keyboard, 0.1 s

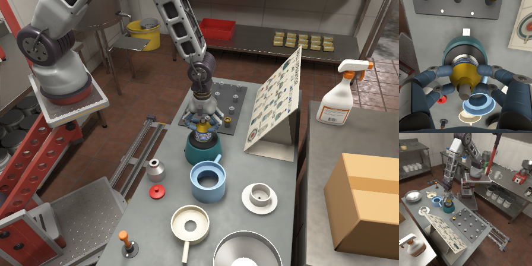R -4 703 723, 1 100 0, 98 -1 -20, 39, tips 19 -28 131, 18 26 130, -18 26 130, -18 -28 130. Base. Camera 1625, -2 71 70, 100 3 0

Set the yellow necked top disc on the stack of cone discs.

> x15
